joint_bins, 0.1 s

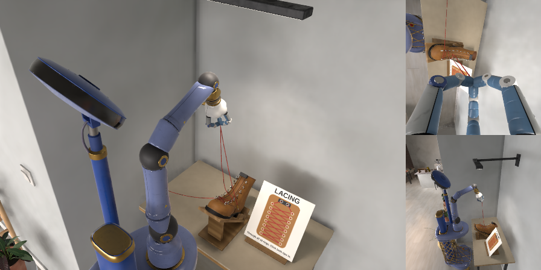R joints 35 -7 32 72 7 90 19, 444 28 1422, 40 3 -91, 86 -35 37, 0, tips 0 -7 134, 5 4 134, -6 4 134. Torso joints 590. Base. Camera -517 -618 2174, 65 50 -57, 62 -79 2

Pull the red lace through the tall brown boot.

128 128 128 128 128 128 128 0 128 128 128 128 128 128 128 128 128 128 128 128 128
